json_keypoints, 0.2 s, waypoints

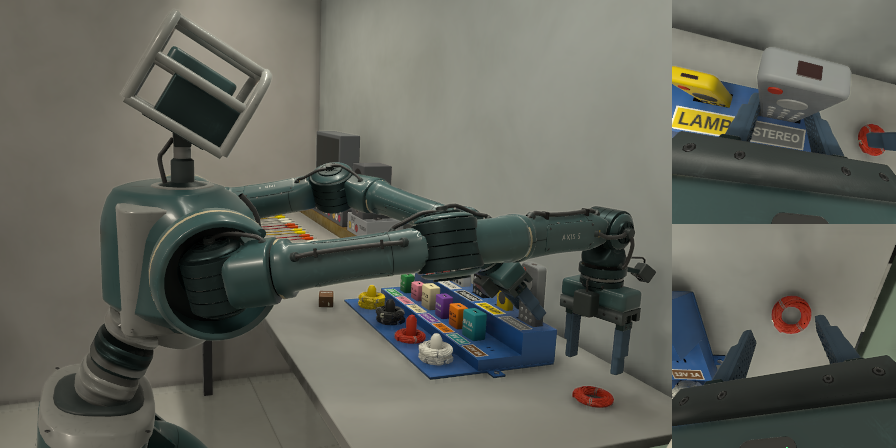R 628 -306 63, 1 0 -100, 25 -97 0, 72. L 628 -127 90, 68 -1 -73, -1 -100 0, 52. Base. Camera -89 -1106 463, 32 93 -19, 94 -33 2
{"right": {"points": [627.4, -306.0, 182.8, 616.6, -261.4, 62.8, 639.9, -350.0, 62.8]}, "left": {"points": [545.5, -126.2, 177.1, 627.2, -163.3, 89.7, 627.9, -91.4, 89.5]}, "base": [0.0, 0.0, 0.000]}

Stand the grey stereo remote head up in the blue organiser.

{"right": {"points": [627.1, -306.0, 183.2, 616.3, -261.3, 63.3, 639.5, -349.9, 63.2]}, "left": {"points": [545.1, -126.6, 174.2, 627.0, -158.7, 86.9, 627.6, -96.7, 86.7]}, "base": [-0.2, 0.2, 0.000]}
